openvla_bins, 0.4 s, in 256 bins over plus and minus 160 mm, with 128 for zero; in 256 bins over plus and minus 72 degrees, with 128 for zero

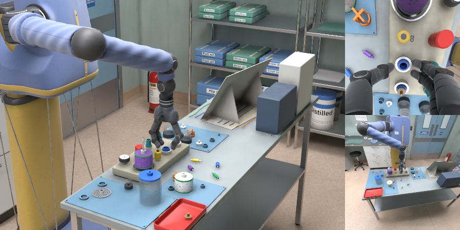R -25 122 2346, 0 93 38, -87 -19 46, 43, tips 0 -33 177, 15 33 178, -15 32 178. Base. Camera 1052, 0 -92 -38

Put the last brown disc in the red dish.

128 109 121 128 128 128 71 128 128 128 128 128 128 128 128 128 128 128 128
